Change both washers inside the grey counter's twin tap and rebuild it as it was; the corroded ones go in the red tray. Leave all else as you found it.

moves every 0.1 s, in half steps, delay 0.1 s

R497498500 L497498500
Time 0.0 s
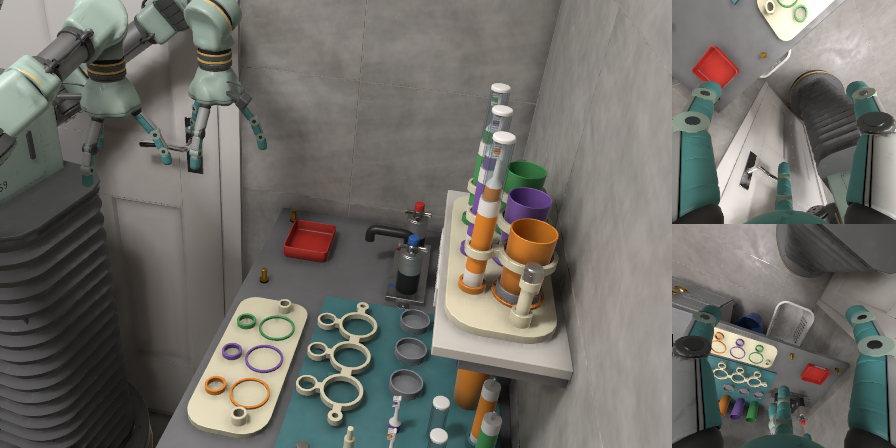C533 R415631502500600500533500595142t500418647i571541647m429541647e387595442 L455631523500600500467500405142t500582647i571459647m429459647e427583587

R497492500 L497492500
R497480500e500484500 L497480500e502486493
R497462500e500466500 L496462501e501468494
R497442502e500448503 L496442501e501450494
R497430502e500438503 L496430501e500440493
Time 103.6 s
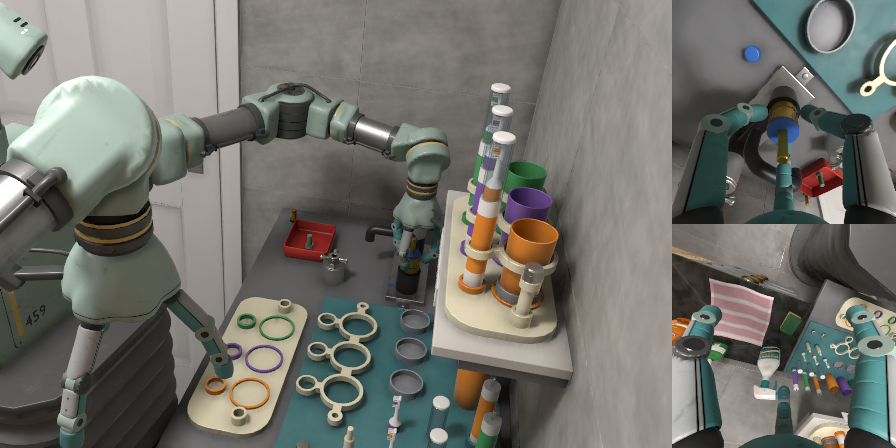C533 R463611358500600500536500593142t500418647i571541647m429541647e425577304 L552686520500600500463500407044t500530646i526485646m474485646e485620542

L497496500500352500500
L496496498500350500500e505504496
L496498498500350500500
L496496498500350500500
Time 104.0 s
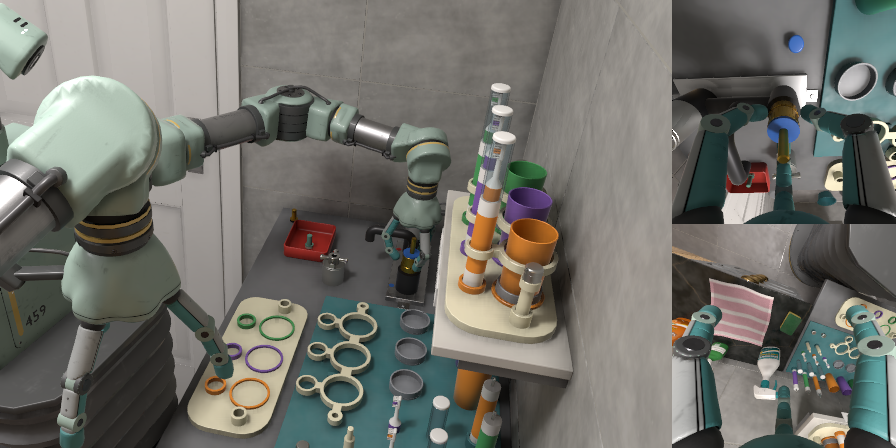C533 R463611358500600500536500593142t500418647i571541647m429541647e425577304 L552686520500600500539500408044t500530646i526485646m474485646e485621542

L497496500500350500500
L497496500500352500500
L497496500500352500500
L497496500500352500500
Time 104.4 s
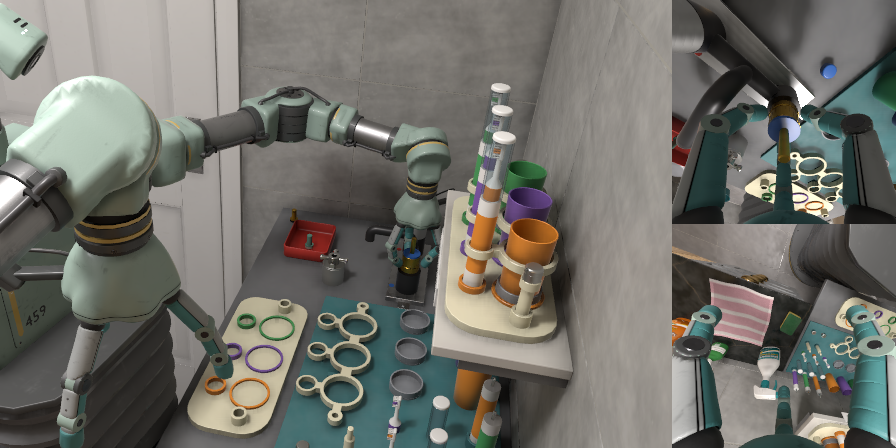C533 R463611358500600500536500593142t500418647i571541647m429541647e425577304 L552686520500600500593500463044t500530646i526485646m474485646e485622543

L496496498500350500500
L498496497500350500500
L496498498501350502500
L497496500501350502500
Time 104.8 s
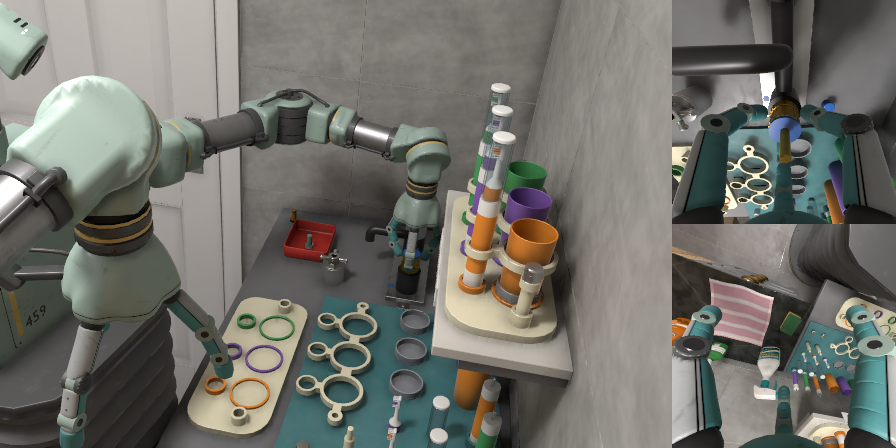C533 R463611358500600500536500593142t500418647i571541647m429541647e425577304 L552686520500600499592500540044t500530646i526485646m474485646e485623543

L497498500500350500500e508504494
L499496498502350499500
L497496500502352499500
L496496498500352500500
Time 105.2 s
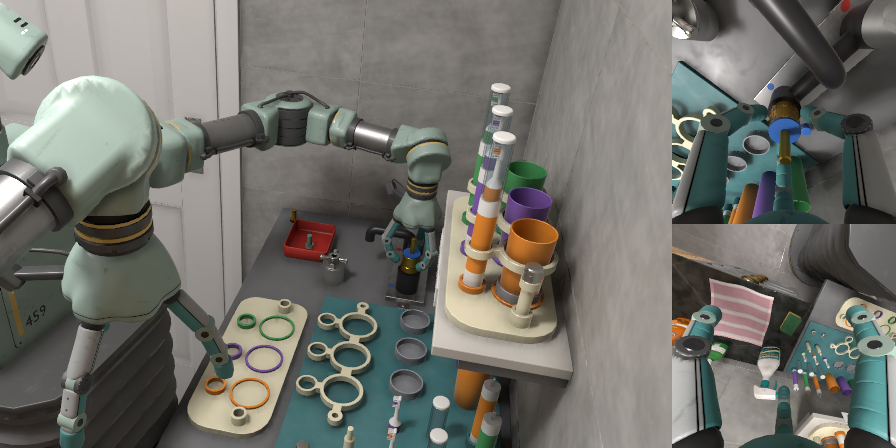C533 R463611358500600500536500593142t500418647i571541647m429541647e425577304 L552686520500600500536500593044t500530646i526485646m474485646e485624542

L496496498500352500500t500496500i497502500m503502500
L496496498500350500500i496502500m504503500
L497496500500354500500t500496500i496502500
L497498500500372500500t500496500i496502500m504502500
